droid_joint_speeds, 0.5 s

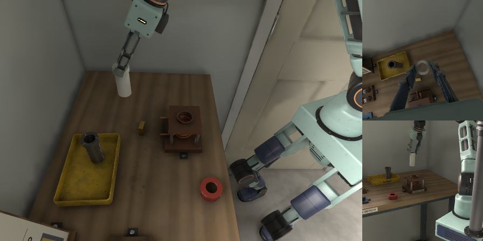R joints 55 35 49 74 -34 57 19, 637 -283 214, 40 -18 -90, -40 -92 0, 43. Torso joints 275. Camera 702 217 561, -29 -58 -76, -92 38 6

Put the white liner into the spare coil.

[0.57, -0.64, 0.40, 0.76, 0.46, -0.23, -0.15, 0.73, -0.001]
